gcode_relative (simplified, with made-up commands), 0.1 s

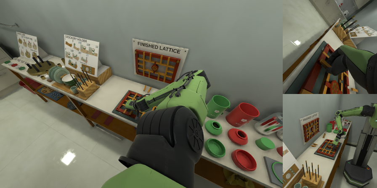R 329 -439 55, 1 -29 -96, 100 -4 2, 7, tips 15 37 125, 24 59 125, 7 60 125, -10 37 62. Base. Head -65 48. Camera 83 -72 720, 28 -61 -74, -91 -42 0

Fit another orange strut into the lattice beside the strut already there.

G91 G1 X0.2 Y-0.2 Z-2.3 A0.0 B0.0 C0.0 S0.0
